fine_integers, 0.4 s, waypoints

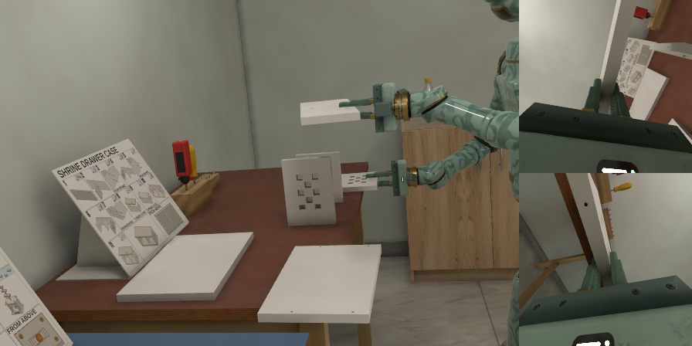R 563 -203 812, 100 0 -1, 1 1 100, 17. L 581 312 1112, 100 -9 1, 1 1 -100, 17. Base. Camera 450 1815 1297, 23 -95 -21, -97 -21 -11
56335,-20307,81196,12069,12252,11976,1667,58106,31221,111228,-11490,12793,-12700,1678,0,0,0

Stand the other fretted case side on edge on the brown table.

57406,-20382,88066,9053,13721,9071,24,58053,31196,111397,-11439,12693,-12777,0,-2,0,-1
